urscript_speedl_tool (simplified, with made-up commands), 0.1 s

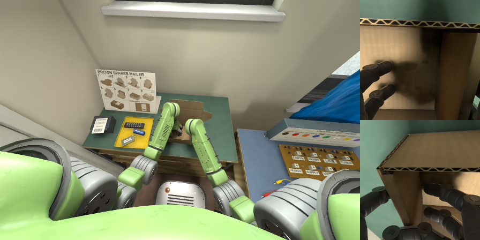R 127 729 370, 23 91 35, -97 17 19, 26, tips 18 -29 142, 18 13 142, -18 13 141, -18 21 93. L -49 751 389, -1 100 1, -99 -1 12, 74, tips 18 45 147, 18 -45 146, -18 -43 146, -18 45 146. Base. Head 6 57. Camera 769, 0 84 54, 100 0 0

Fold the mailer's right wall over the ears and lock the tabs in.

right: speedl(in_tool([0.000, 0.000, 0.000, 0.00, 0.00, 0.00]), a=5)
right: rq_move(187)
right: set_thumb([0.000, 0.020, 0.002])
right: set_index([0.000, 0.027, 0.004])
right: set_middle([0.000, 0.031, 0.006])
right: set_ring([0.000, 0.000, 0.000])
left: speedl(in_tool([0.000, 0.000, 0.000, 0.00, 0.00, 0.00]), a=5)
left: rq_move(110)
left: set_thumb([0.000, 0.000, 0.000])
left: set_index([0.000, 0.000, 0.000])
left: set_middle([0.000, 0.000, 0.000])
left: set_ring([0.000, 0.000, 0.000])
set_base([0.000, 0.000, 0.00])
set_head([0.00, 0.00])
